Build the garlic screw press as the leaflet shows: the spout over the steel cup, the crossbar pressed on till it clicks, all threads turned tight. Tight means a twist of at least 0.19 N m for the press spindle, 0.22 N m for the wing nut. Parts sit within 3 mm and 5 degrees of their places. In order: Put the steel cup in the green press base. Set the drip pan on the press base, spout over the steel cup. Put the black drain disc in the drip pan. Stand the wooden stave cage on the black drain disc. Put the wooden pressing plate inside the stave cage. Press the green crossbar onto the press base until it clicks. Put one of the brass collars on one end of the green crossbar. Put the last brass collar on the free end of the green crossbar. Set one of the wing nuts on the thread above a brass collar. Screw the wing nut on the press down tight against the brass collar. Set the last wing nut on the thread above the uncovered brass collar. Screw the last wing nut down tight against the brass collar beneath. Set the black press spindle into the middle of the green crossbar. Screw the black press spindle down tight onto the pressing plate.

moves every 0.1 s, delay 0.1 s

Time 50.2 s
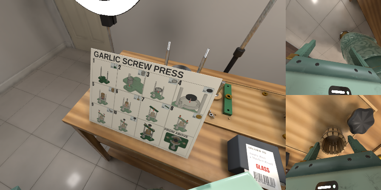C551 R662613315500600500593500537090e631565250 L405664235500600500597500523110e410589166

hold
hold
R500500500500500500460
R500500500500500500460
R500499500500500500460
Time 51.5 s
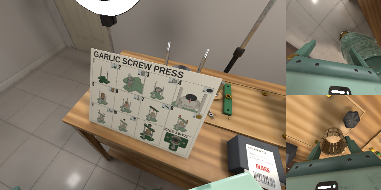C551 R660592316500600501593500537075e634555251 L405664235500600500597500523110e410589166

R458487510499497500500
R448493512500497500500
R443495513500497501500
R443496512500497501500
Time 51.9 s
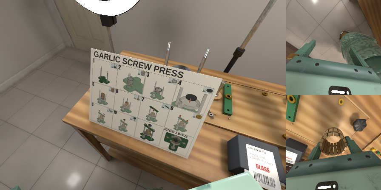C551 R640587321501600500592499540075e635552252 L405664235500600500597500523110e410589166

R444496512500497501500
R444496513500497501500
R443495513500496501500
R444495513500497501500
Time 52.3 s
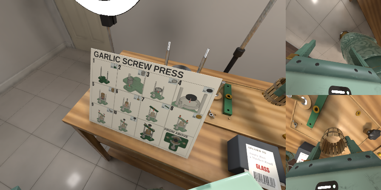C551 R619586326501600500590499544075e635545258 L405664235500600500597500523110e410589166

R443495513500497501500
R443496513500497501500
R444497513500497501500
R445498513501497501500
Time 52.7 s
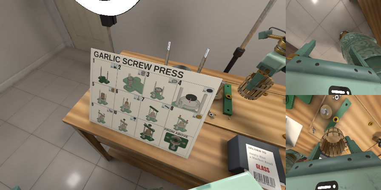C551 R593584332501600499588499548075e631533272 L405664235500600500597500523110e410589166

R444499513501497501500
R444499513500497501500e475473538
R443500513500496501500e470475539
R443501514e466478538
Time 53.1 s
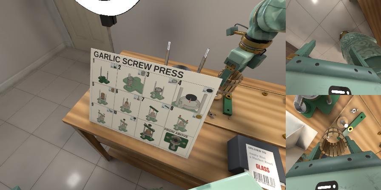C551 R572583337501600499586500552075e620521288 L406664235500600500597500523110e410589166

R444500516501497501500e463483537
R448501520501497501500
R455501527501497501500
R467502537501497501500
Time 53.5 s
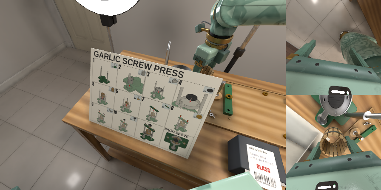C551 R548584346501600499583500556075e604515303 L406664235500600500597500523110e410589166

R482503545501497501500
R495505548501497501500e473510520
R505507544501497500500e480514514
R510509535e486513510
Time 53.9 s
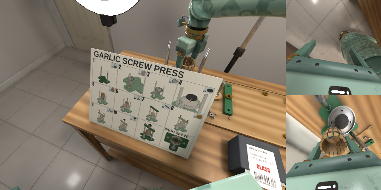C551 R544586362500600499581501559075e591518311 L406664235500600500597500523110e410589166

R509510525502499500500e490511508
R506509516e495508504
hold
R502500502
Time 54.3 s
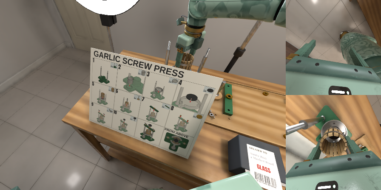C551 R547590371500600500580500560075e588521313 L406664235500600500597500523110e410589165

hold
hold
R500504501
R500508501
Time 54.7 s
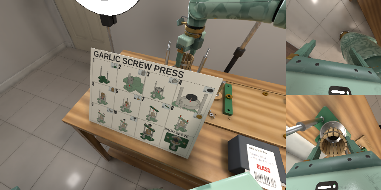C551 R547590371500600500580500560075e588522314 L406664235500600500597500523110e410589166

R500509500
R500508499
R500509499
R500510500
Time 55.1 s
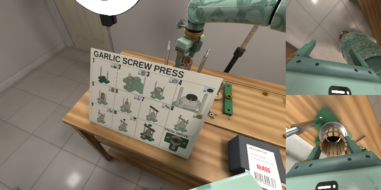C551 R547595371500600500580500560075e588523314 L406664235500600500597500523110e410589166

R500507500
hold
hold
R500501500500500500511
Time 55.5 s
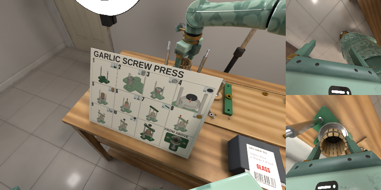C551 R547597372500600500580500560075e588524315 L406664235500600500597500523110e410589166

hold
hold
hold
R501491499
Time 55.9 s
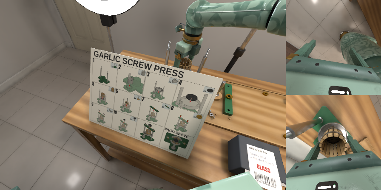C551 R547597372500600500580500560086e588524314 L406664235500600500597500523110e410589166

R501477499
R505470497
R512472495
R525482490
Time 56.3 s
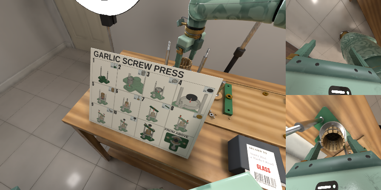C551 R548588371500600501580500560086e591519312 L406664235500600500597500523110e410589166

R540491485
R551497480e538494475
R553500479e539499472
R551503479
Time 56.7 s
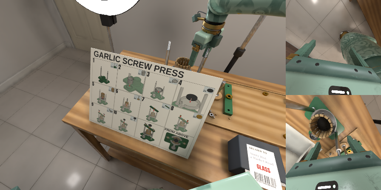C551 R565585364500600501580500560086e605518302 L405664235500600500597500523110e409589166

R551508478
R544511476
R534514473
R519514475
